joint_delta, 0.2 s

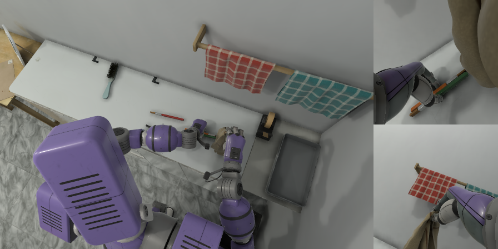R joints 13 34 -6 144 4 -44 41, 460 -155 1097, 72 29 -63, 66 -1 75, 0, tips 15 42 125, 22 51 126, 5 48 126, -13 47 121. L joints 66 16 -78 87 13 -75 78, 503 -18 813, 0 -2 -100, -100 -6 0, 16, tips 15 -29 125, 21 -60 126, 4 -60 125, -12 -58 122. Torso joints 485. Base. Camera 144 -190 1965, 30 21 -93, 39 -92 -8

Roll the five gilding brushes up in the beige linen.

Rt502522490i497486494m500493496r500500500 L500500500500500500500485t499487496i499509498m500501500r500503499 B500500500
